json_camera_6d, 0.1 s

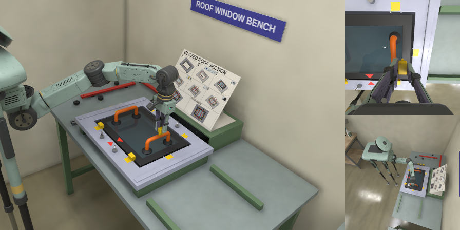R -44 54 1293, -10 84 53, 63 47 -62, 19. Base. Camera 953, 8 -84 -53
{"arm": {"position": [-0.044, 0.054, 1.293], "rotation": [0.773, -0.275, 0.572, 0.627, 0.467, -0.623], "gripper": 0.019}, "base": [0.000, 0.000, 0.000]}

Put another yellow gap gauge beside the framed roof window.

{"arm": {"position": [-0.026, 0.093, 1.295], "rotation": [0.774, -0.282, 0.567, 0.627, 0.462, -0.627], "gripper": 0.011}, "base": [0.000, 0.000, 0.000]}
